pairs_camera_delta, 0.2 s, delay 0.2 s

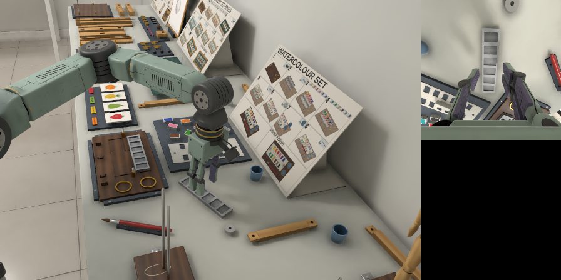R -13 103 903, -7 81 58, -68 38 -62, 48. Base. Camera 667, 7 -81 -58

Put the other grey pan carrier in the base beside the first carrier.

position x=+1 y=+4 z=+3 rotation rx=-0.2 ry=+1.6 rz=+1.3 | base forward=+0 left=+0 turn_left=+0.0
